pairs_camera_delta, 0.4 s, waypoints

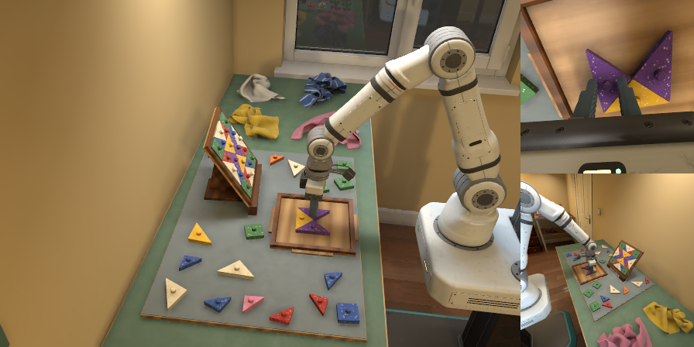R 155 102 1379, -1 81 58, -24 56 -79, 26. Base. Camera 925, 2 -81 -58

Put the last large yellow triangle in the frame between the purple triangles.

position x=-15 y=-23 z=-25 rotation rx=+0.4 ry=-1.6 rz=-0.4
